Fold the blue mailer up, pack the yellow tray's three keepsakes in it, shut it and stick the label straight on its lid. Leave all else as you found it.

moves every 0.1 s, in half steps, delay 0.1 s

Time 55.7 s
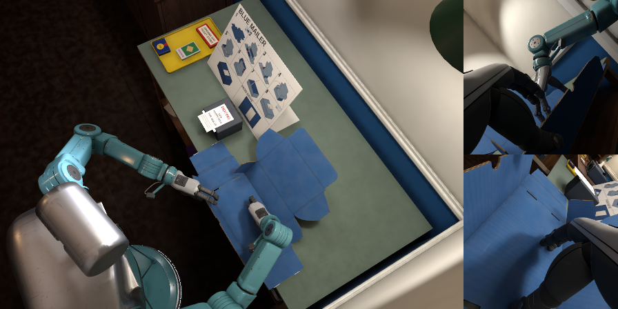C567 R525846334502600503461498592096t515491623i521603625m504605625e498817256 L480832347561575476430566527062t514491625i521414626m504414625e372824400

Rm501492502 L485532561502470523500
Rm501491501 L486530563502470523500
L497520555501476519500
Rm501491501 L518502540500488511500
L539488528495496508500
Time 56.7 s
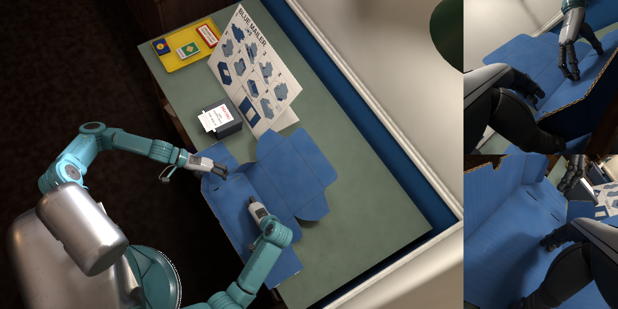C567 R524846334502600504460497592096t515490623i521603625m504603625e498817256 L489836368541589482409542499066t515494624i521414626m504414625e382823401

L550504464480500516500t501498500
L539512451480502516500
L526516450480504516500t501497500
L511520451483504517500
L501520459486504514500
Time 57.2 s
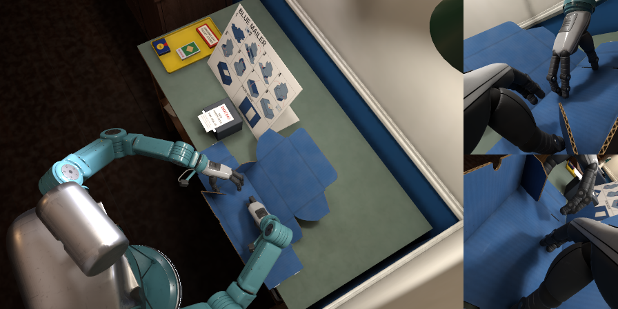C567 R524846334502600504460497592096t515490623i521603625m504602625e498817256 L500837357527590464404527494064t514493624i521414626m504414625e399825396

L496520467487502511500
L491520478488502509500
Rm500491502 L492516484492502507500
L494510490t502502500
L497508493t502504500
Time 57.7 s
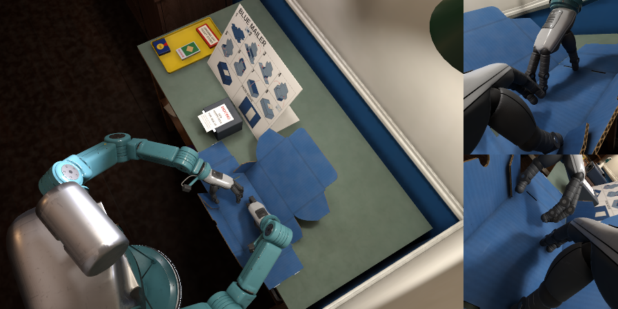C567 R524846334502600504460497592096t515490623i521603625m504602625e498817256 L498841349517587454401516495060t514489624i521414626m504414625e401826393

L503504501501498497500t503506500
L509496514506498493500
Rm500492501 L513486529513498489500t503506500
L512476547518496485500t501504500
L500476556521494481500t500503500
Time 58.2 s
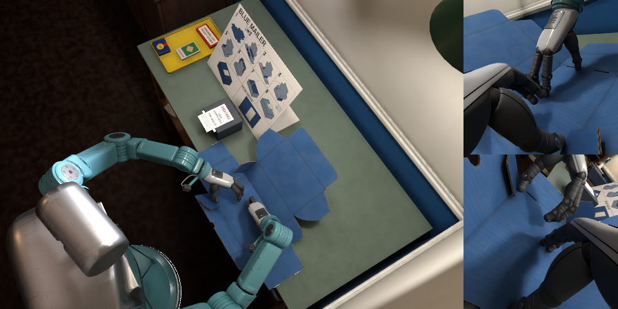C567 R524845334502600504460497592096t515490623i521603625m504602626e498817256 L499840351520589458402520495064t517493624i521414626m504414625e401826394

L486482559522494479500
L481490546515496484500t499500500
L490496523508498493500t499498500
hold
Lt499498500
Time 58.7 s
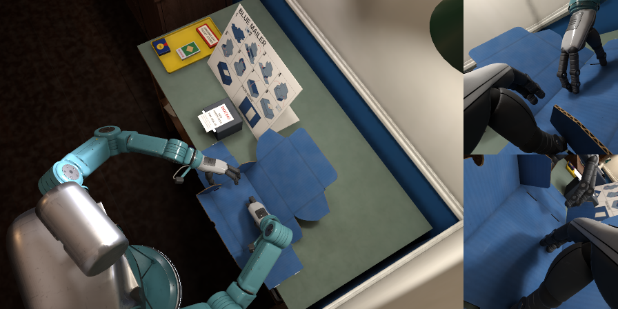C567 R524845334502600504460497592096t515490623i521603625m504602625e498817256 L497835364535590473406535495066t516495624i521414626m504414625e393824399

hold
hold
Rm501493501
L504504500
hold
hold
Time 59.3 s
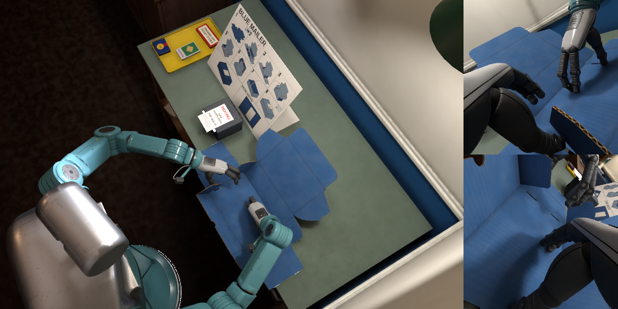C567 R524845334502600504460497592096t515490623i521603625m504602625e498817256 L497835364535590473406535495065t515493624i521414626m504414625e393824399

Rm500493501
hold
L498500505498498501500t500502500i500497500m500497500
L480490525492498501500t500508500i500491500m500491500
L463480544483498500500t500513500i500487500m500486500
L465478543474496499500t500516499i500487500m500484500
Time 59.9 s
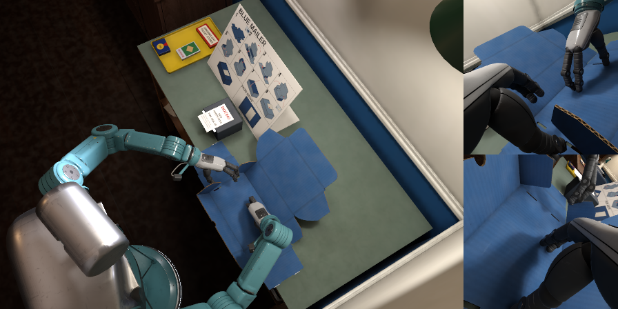C567 R524845334502600504460497592096t515490623i521603625m504602625e498817256 L494834367535589470406534493075t515498624i521408626m504408625e391823400

L474480532468494499500t500517496i500484496m500483497
L480482527464492501500t500516493i500483492m500483493
L481482524463492499500t502515492i500484491m500485492
L481482524463492499500t499510494
L481484524463492499500t500505496
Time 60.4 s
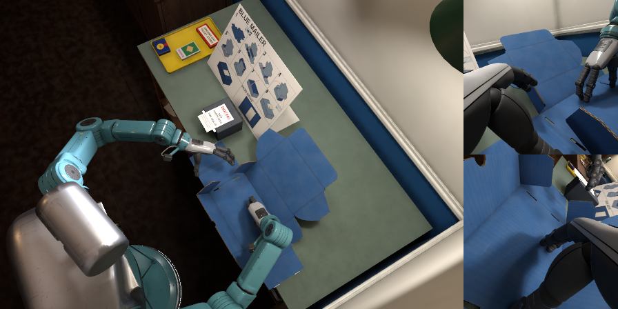C567 R524845334502600504460497592096t515490623i521603625m504602625e498817256 L487827374538575446408530477096t516523617i521383618m504382618e378820404

L481484524464492501500
L486486520464494501500
L504490516463494499500
L523496509463492499500
L539502502463492499500t500501500
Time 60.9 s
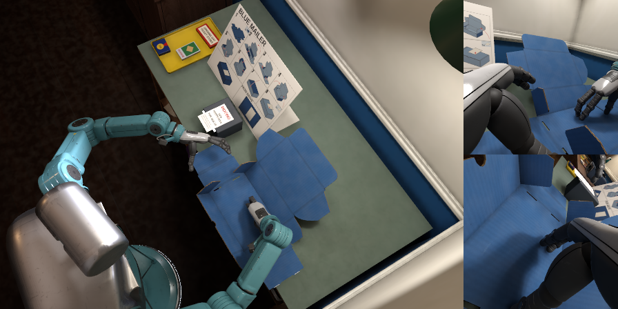C567 R524846334502600504460497592096t515490623i521603625m504602625e498817256 L485822379543553427410520461096t515525615i521380616m504380617e372819404

L549506500463492499500
L553506499464494501500
L555508498464494501500
L554508496465492498500
L555508492466492500500
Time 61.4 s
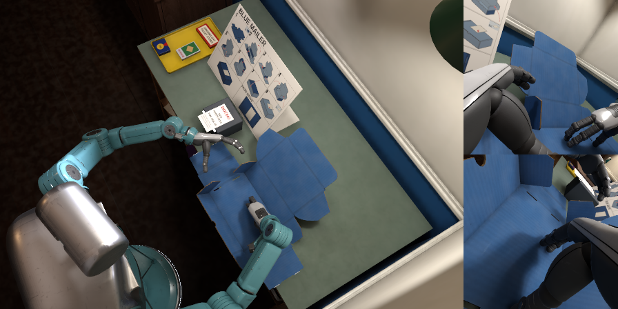C567 R524846334502600504460497592096t515490623i521603625m504602625e498817256 L499822378549522416413504451096t515526615i521380616m504380617e385829396

L561512470477494500500
L564518448487496501500
L542514458
L516506485
hold
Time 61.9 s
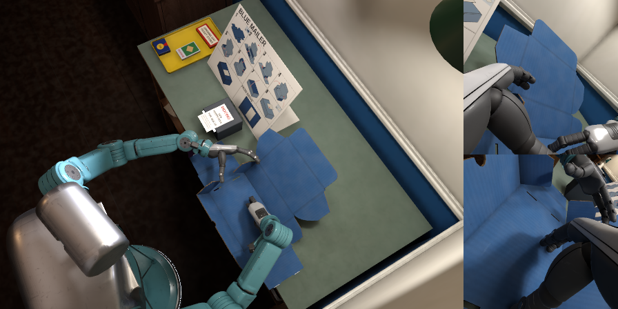C567 R524846334502600504460497592096t515490623i521603625m504602625e498817256 L511824370551512415414497448096t515526615i521380616m504380617e395832389

hold
L503502501
hold
R502524493
L504502499 B500501500
R503524490 L505502496 B500502500
R504524488m500493502 L504502494 B501504500
R504524483 L505500492 B501505500
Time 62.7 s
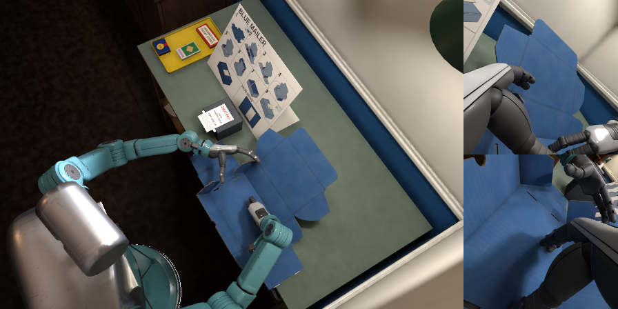C567 R524845334502600504460497592096t515491623i521603625m504602625e498817256 L511825370551512415415497448096t515526615i521380616m504380617e395832390

R506524483 L506502489 B501506500
R506524481m500493501 L505502485 B501507500
R507524478t501505501 L507502485 B502508500
R506524476 L508502482 B502509500
R508524476 L510502481 B502510500
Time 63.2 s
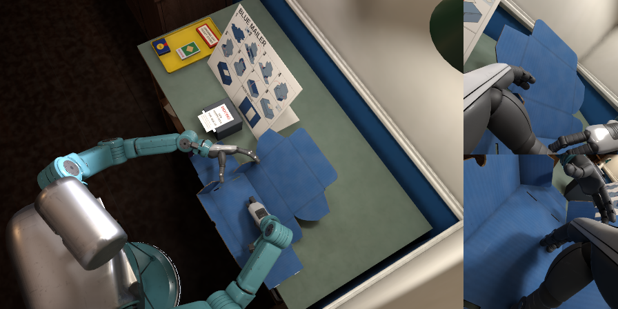C567 R524845334502600504460497592096t515491623i521603625m504602626e497818257 L511824370551512415415497448096t515526615i521380616m504380617e395833392

R509524473 L509502479 B502511500
R508524471 L509502477e506500498 B502511500
R509524469 L510502475 B503512500
R509524467 L512502474 B503513500
R511524466 L511502472 B503514500
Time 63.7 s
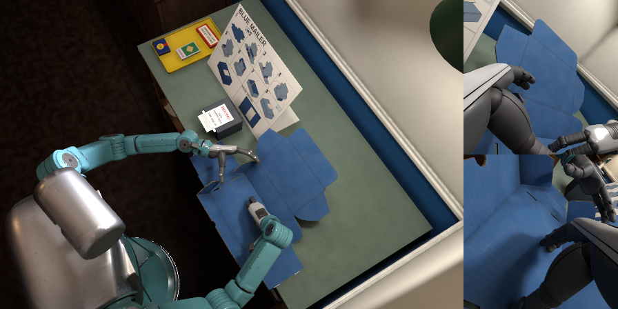C567 R524845334502600504460497592096t515491623i521603625m504602625e495818258 L511824370551513415415498448096t515526615i521380616m504380617e395833397

R510524464 L511502472 B503515500
R512524463 L512502470 B503515500
R512524463 L512502470 B503515499
R511524462 L511502468 B503516499
R511524462t500505501 L513502467 B503516500
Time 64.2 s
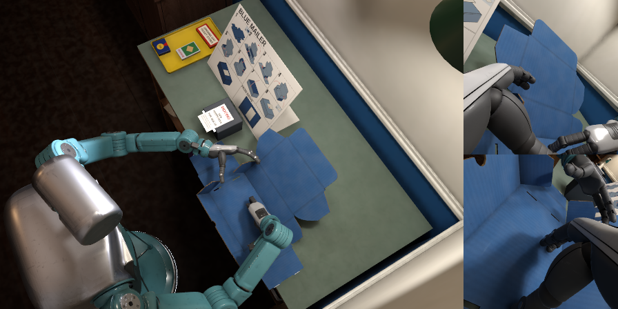C567 R525845334502600504460497592096t515491623i521603625m504603625e493819260 L511824370551512415415498448096t515526615i521380616m504380617e395835401

R510524460 L514502469 B504516500
R512524459m500493501 L513502467 B504516500
R513524461t501505501 L513504467 B503516500
R513524461 L511502468 B503516500
R511524462 L513502467 B503516500
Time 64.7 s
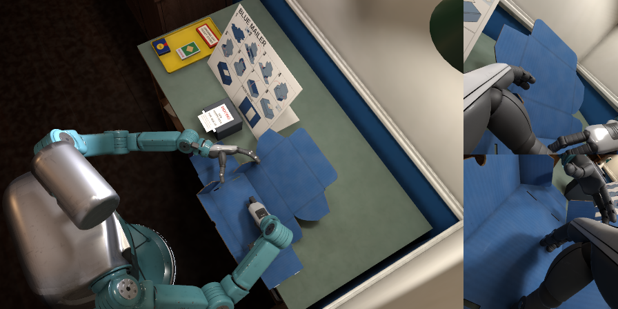C567 R525845334502600504460497592096t515491623i521603625m504603625e490819263 L511824369551512415415498448096t515526615i521380616m504380617e396837403

R511524462m500492501 L514502469 B503516500
R511524462 L512502470 B503515500
R512524463 L511502472 B503515500
R510524464 L513502472 B503514500
R511524466 L511502472 B503513500
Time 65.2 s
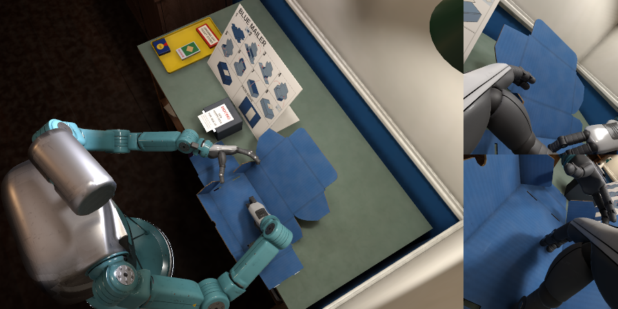C567 R525845334502600504460498592096t515491623i521603625m504603625e487818266 L511824369551512415415497448096t515526615i521380616m504380617e396839405

R509524467 L511502472 B503513500
R509524469 L512502474 B503513500
R508524471 L510502477 B503512500
R509524473 L509502479500498500500 B502510500
R507524474 L510502481 B502509500
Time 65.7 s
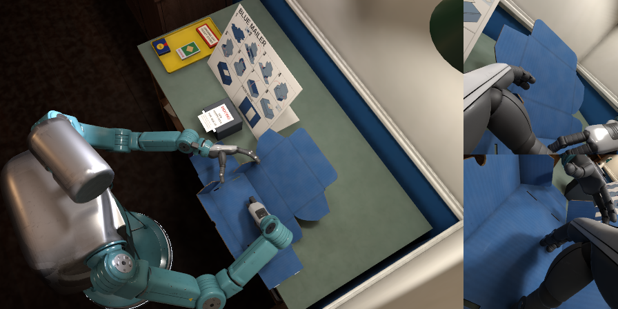C567 R525845334502600504460498592096t515491623i521603625m504602625e485818268 L511824370551512415415498448096t515526615i521380616m504380617e397840406

R508524476 L509504484500500500500 B502509500
R507524478 L507504485 B502508499
R506524481 L506502487 B501506500
R504524481m499492501 L506502487 B501505500
R504524483 L507502491 B501504500
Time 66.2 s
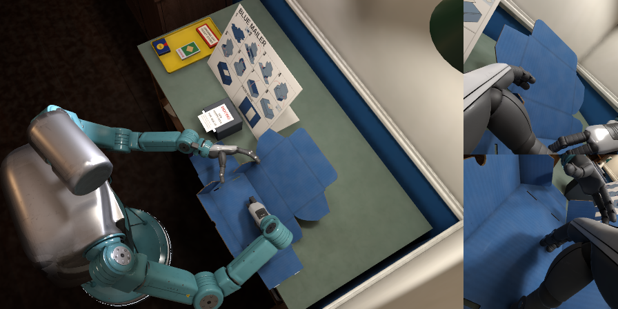C567 R525845334502600503460498592096t516492623i521603625m505602625e484817270 L511824370552512415415498448096t515526615i521380616m504380617e397841406

R504524488 L506502493 B501503500
B500502500
R503524490
hold
R502524493
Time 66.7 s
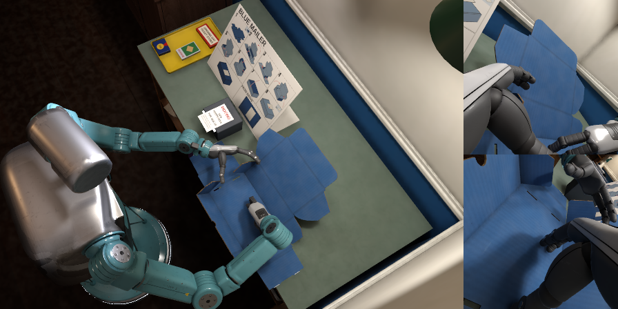C567 R525845334502600503460498592095t515492623i521603625m504602625e483817271 L511824369552512415415498448096t515526615i521380616m504380617e397841406

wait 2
R502502499500500500500
hold
Rt500502501m500495501
Rt500498501
Rt500498500m500500501
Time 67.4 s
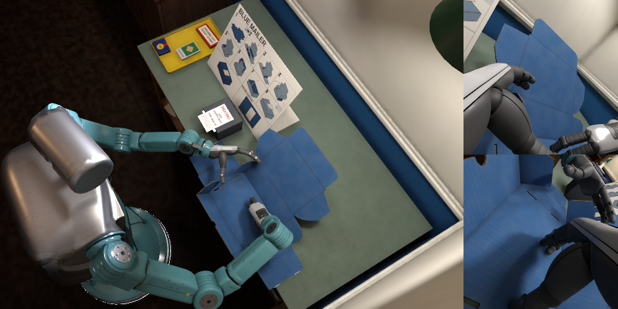C567 R525845334502600504460498592090t515495624i521603625m504597626e483817271 L511825369552512415415498448096t515526615i521380616m504380617e397841406

Rt500498499m500502500
R501506497t500498498m500503500 L500502500
R502516499m501504500 L493506498496502506500
R500524500t501500500m501504500 L484512498494502513500e490504506
R499526498t500504501m500505499 L484508498494500513500e490504508
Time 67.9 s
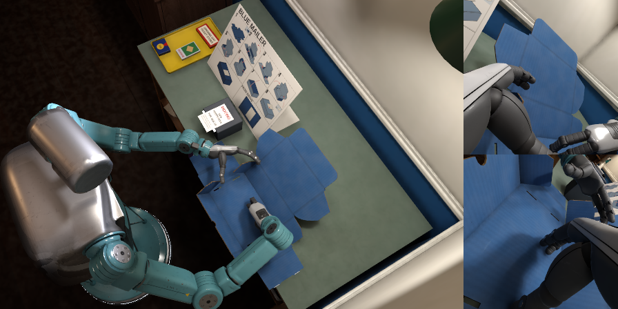C567 R525845334502600504460497592092t516493623i521603625m504597626e483817271 L511825369551512415414496448096t515526615i521380616m504380617e397841406

Rm500507499 L489504494495500508500e491504505
Rm499508500 L484502485499500503500e488506507
Rt500503501m499508500 L475502480503500497500e478508509
Rm499508500 L470502477502500495500
Rm499508500 L470504477502502495500
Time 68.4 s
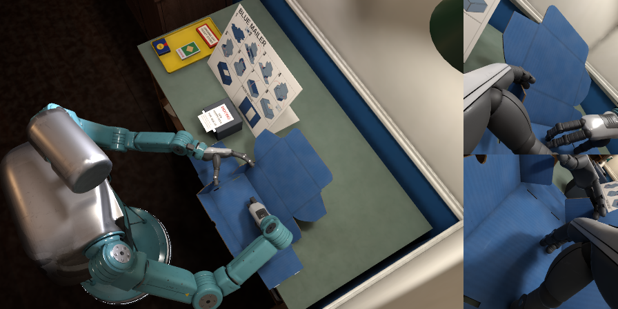C567 R525845334503600503460498592092t516494624i521603625m504599625e483817271 L505825366551513415415491448096t515526615i521380616m505379616e393842408

L470508477
Rt499503500 L471510479m498501500
L471516479502500495500m498502500
L472524478505500492500m497502500
L482520487504500494500
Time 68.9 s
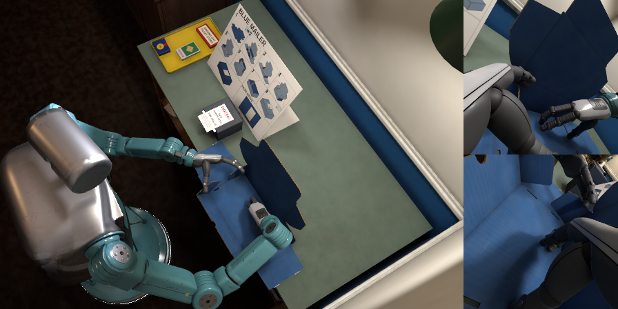C567 R525845334503600503460498592094t516494624i521603625m504604625e483817271 L496827361551512415414496449096t515526615i521380616m505379616e385846405

Rm500503501 L496510495501500497500
Lm497501501
Rm500502501 Lm497501501
L503506501
Rm500501500 L503508503500500500500i500507504m498506504
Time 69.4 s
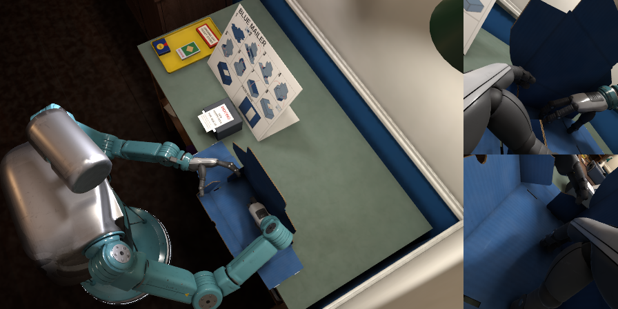C567 R525845334503600503460498592094t516494624i521603625m504604625e483817271 L493828359551512415414501448096t515526615i521380616m505379616e381847404

L505510507503500497500i500512508m499511507
L505510509503500497500i500513508m499513508
Rm501500500 L505508509i500513506m499513506
Rm501500501 L506506510i500514503m499513503
Rm501499501 L509504512499500503500i500511501m499513501
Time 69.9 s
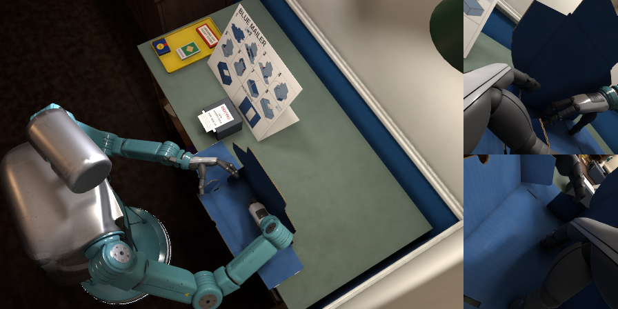C567 R525845334503600503460499592094t516494624i521603625m504604625e483817271 L493829360552512415414504448096t518527615i521394624m505391624e381847406

L508504510i500510500m499511501
L508506510499500503500i500511500m499512500
Rm500498501 L507506508i500512500m499512500
Rt498502500 L508506505t498501499i500504500m499512500
L508506505t498503498i500504500m499506500
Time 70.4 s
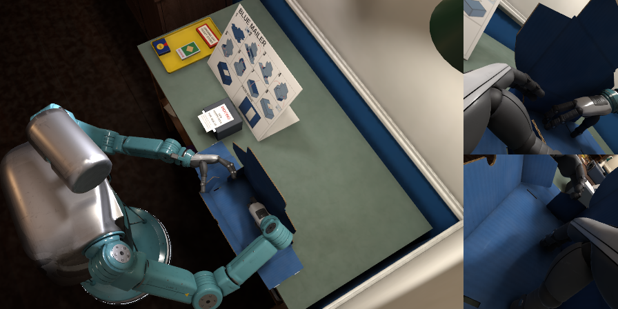C567 R525845334503600503460498592094t516494624i521603625m504604625e483817271 L495828362551512415414503449096t517527614i521414626m505408625e382846408

Rm500497501 L508506505500500500500t498503498i500503500m499505500
L510506503m499505500
Rt498503501 L513508499502500499500t498489506i500508500m499505500
L514508497t499474511i500518497m499510498
Rm501497501 L516508496503500497500t500462512i499525494m500514497
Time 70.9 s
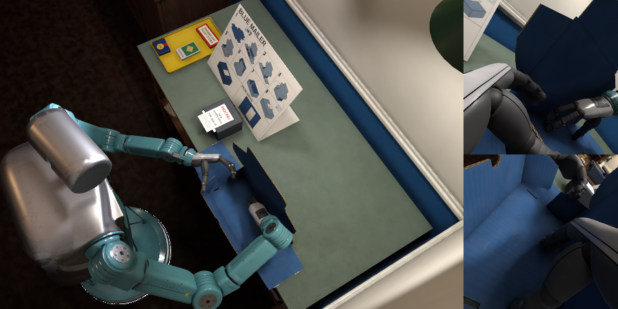C567 R525845334503600504460498592095t516493623i521603625m504603625e483817271 L496828363551512415414504449096t517529613i521420626m505417625e384845409

Rt498504500 L516510496502500495500t499464507i499520495m500513497
L516510496502500495500t498469502i500509497
L516510496504500494500t498469501i500500501m499503500
L518516495505500492500t498481498i500493502m499498501
Rt498504501 L518520495506500493500t498491497i500489504m499494502
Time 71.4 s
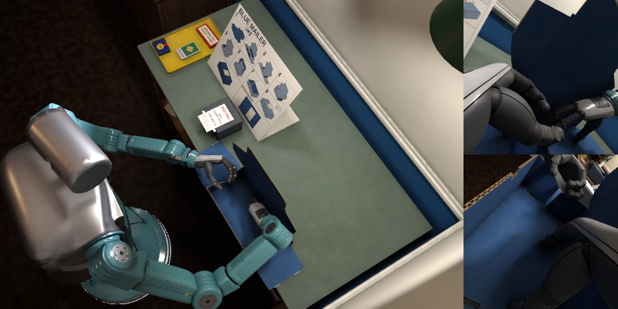C567 R525845334503600504461498592095t516493623i521603625m504603625e483817271 L499829362552512415415510449022t518474626i520443621m505432622e387844409

Rm501496501 L515522499t498504497i500487503m499492502
L513522499t497511500i501488502m499491502
Lt497514501i501491501
Lt496514502i500493501m499494501
Rt498504500 Lt495513501i500495501
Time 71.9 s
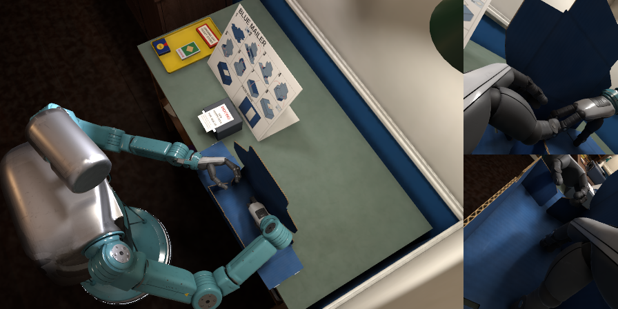C567 R525845334503600504461498592095t515493623i521603625m504603625e483817271 L501830361552512416415515449033t520474623i521427625m506424624e388844409

Lt494512500i500496500
Lt494511500i500497500m498497500
hold
Rt498504501m501495501
R499520496t499507503i500498500 Lt493508500i500499500
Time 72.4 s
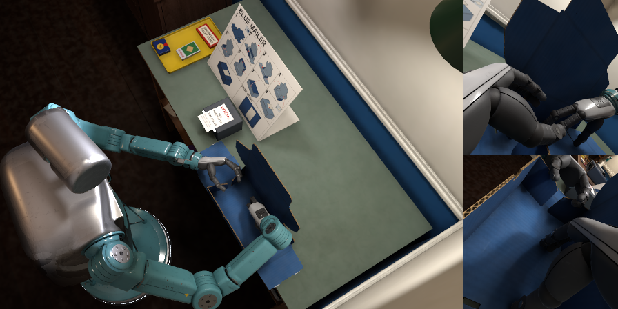C567 R525845334503600504461498592095t515493623i521603625m504603625e483817271 L501830361552512416415514449047t522483624i521421625m506421625e388844409

R493486488499500503500t500514502i500492500m500492500
R487446477501504504500t500515501i500488500m501488500 Li500499500
R488432475507516502500t501508499i500489500m500489500
R492450473509528501500t500506499i500489500m500488500
R496472474511534500500t500509500i500489500m500488500
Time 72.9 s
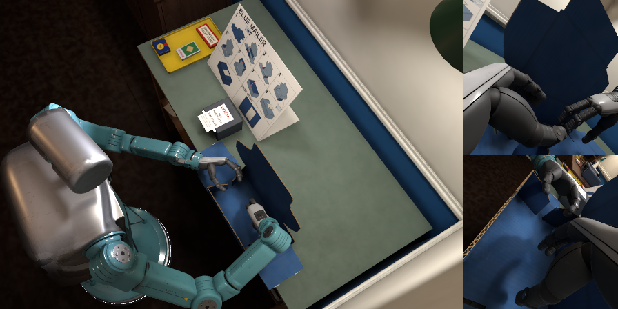C567 R523837330503600505466496594069t515507625i521591626m504592625e482816266 L502830361552512416415514449050t522485625i521419625m506420625e388844409

R499480475511534500500t500511500i500489500m500488500
R500484477511534502500t500503500i500498500m500499500
R500484477511536502500t501519496i500488498m500494498
R499486475511536500500t500501500i500496500m500496500
R500484477511536500500t500501500i500497500
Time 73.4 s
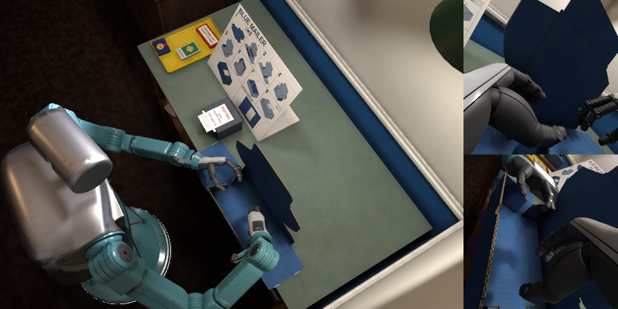C567 R522830324505599514497486599045t515518624i521578625m504580625e475818254 L502830361552512416415514449051t522485625i521419625m506420625e388844409

R500484477511534500500t500505500i500495500m500498500
R500484477511534500500t500499500i500501500m500499500
R500486477511536500500i500501500
R500486477511536500500
R500484477511534500500
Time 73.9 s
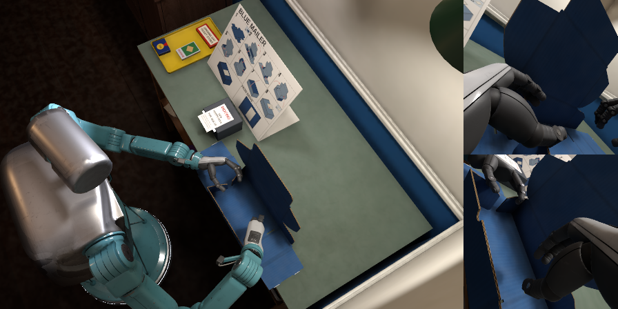C567 R522825317511597521530476592037t515522624i521573625m504575625e465821244 L502830361552512416415514449051t522485625i521419625m506420625e388844409

R499486475511534502500
R498492467510534503500
R496502455509534501500
R493522436508530499500
R492544424506524500500e415540496
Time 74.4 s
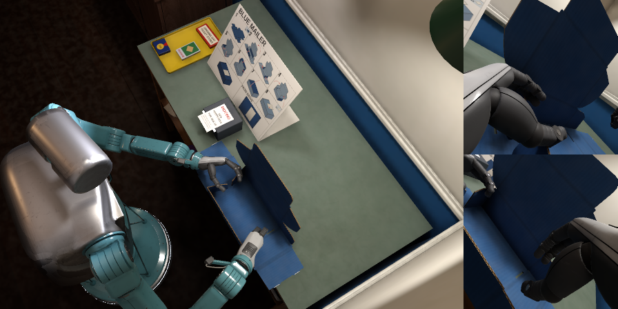C567 R521822308518595526558468575039t515520624i521574625m504575625e454825240 L502830361552512416415514449051t522485625i521419625m506420625e388844409

R496572446504514500500
R506592483
R519568506499500503500
R530528516498498507500
R542504531499494513500
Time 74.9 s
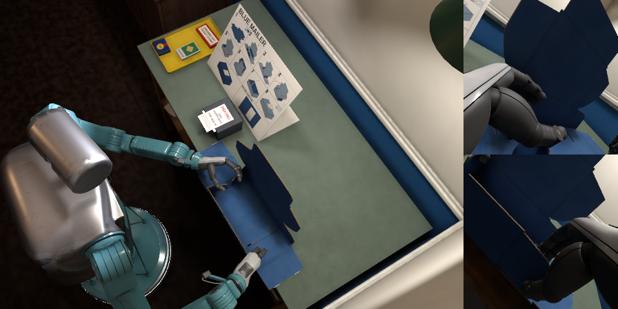C567 R521839298521594528566465567039t515520624i521574625m504575625e438834242 L502830361552512416415514449051t522485625i521419625m506420625e388844409

R549502543499490520500
R542504553499488524500
R527504560499488526500
R510504565501488525500e561490543
R495504566501488525500 L499522503499500503500
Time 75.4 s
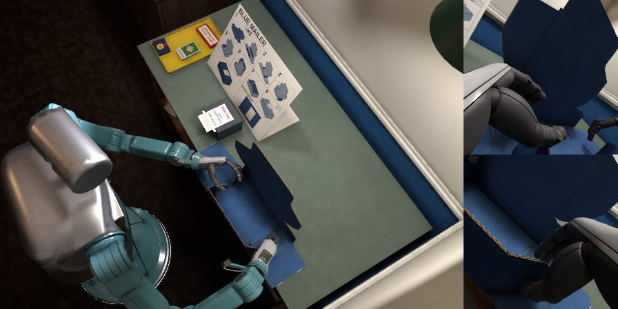C567 R531840310501596528565478573041t514519624i521574625m504575625e459828247 L502830361552512416415514449051t522485625i521419625m506420625e388844409

R478506560501484525500
R464506552502480527500
R457506538501480525500
R458504525500482523500t502502500
R462504512499486520500t502502501
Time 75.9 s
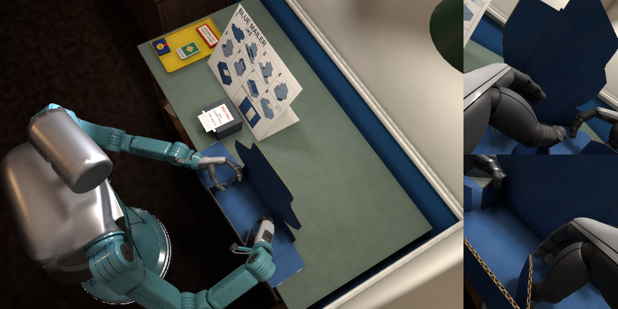C567 R523841324474593526556493582040t514519624i521574625m504575625e468827256 L502830361552512416415514449051t522485625i521419625m506420625e388844409

R467506504498490518500
R477504500499492513500
R487502499t502499500
R496502500501498502500
hold
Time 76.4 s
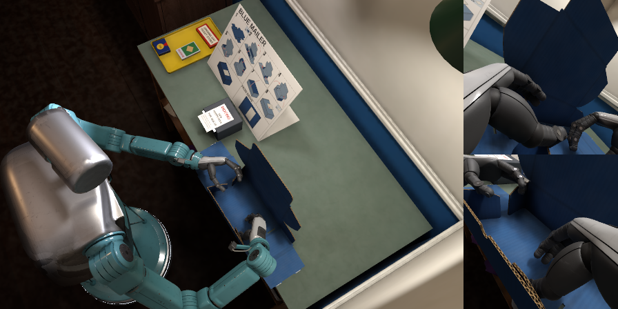C567 R514841325459589522549501587038t515521625i521574625m504575625e469826257 L502830361552512416415514449051t522485625i521419625m506420625e388844409

R511500502500504496500t501498500
R526498501500508489500t500497500 L501522502
R541498495501514480500
R552496484501520474500
R552496469500522472500
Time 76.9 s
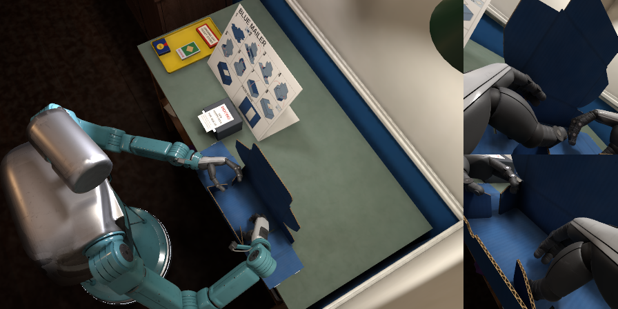C567 R519841325467591525553496585040t516519625i521574625m504575625e469826257 L502830361552512416415514449051t522486625i521419625m506420625e388844409

R548496458500522472500
R531500469499516481500t499500500
R511500489499506492500
Rt499501500
R500502500
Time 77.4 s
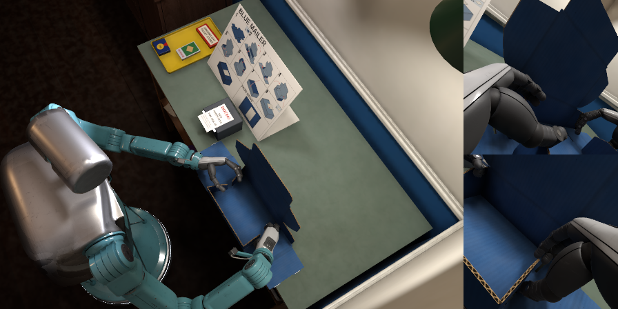C567 R530840318489595528564485576041t515518625i521574625m504575625e465827252 L502830361552512416415514449051t522486625i521419625m506420625e388844409

R501502497500502500500t500498500i500503500m500502500
R517500483498514501500t500492500i500508500m500508500
R531496464497528503500t500488500i500512500m500511500
R540494453497536503500m500509500
R542492452496538501500e498498494
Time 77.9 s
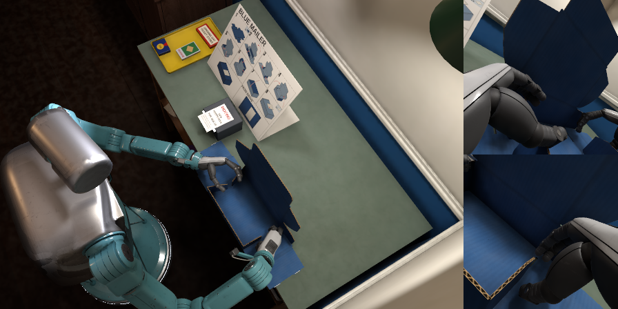C567 R533840314491596528571486569054t515512625i521581625m504582625e465826251 L502830361552512416415514449051t522486625i521419625m506420625e388844409

R542492454496538501500
R544494459497538503500
R566496481499530509500
R590500511503522514500
R602502532506514517500
